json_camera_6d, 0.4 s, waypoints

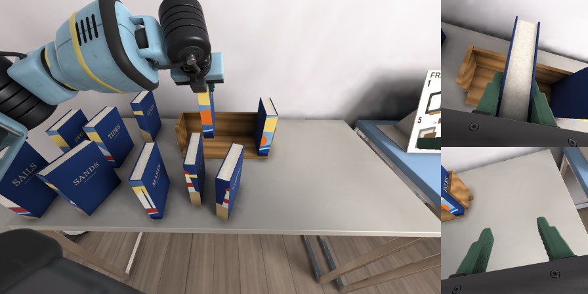R 406 -6 295, 2 -3 100, 100 1 -2, 60. L -46 -168 463, 4 3 100, 100 -4 -4, 32. Base. Head 17 42. Camera 460, 0 -74 -67
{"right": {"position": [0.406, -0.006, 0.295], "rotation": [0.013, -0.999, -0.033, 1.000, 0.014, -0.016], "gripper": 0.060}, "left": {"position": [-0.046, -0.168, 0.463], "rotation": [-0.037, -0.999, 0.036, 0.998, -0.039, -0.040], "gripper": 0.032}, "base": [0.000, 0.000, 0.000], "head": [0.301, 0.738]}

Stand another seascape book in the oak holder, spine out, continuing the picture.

{"right": {"position": [0.406, -0.006, 0.295], "rotation": [0.013, -0.999, -0.034, 1.000, 0.014, -0.015], "gripper": 0.060}, "left": {"position": [0.079, -0.121, 0.521], "rotation": [-0.051, -0.998, 0.025, 0.996, -0.053, -0.065], "gripper": 0.021}, "base": [0.000, 0.000, 0.000], "head": [0.301, 0.738]}
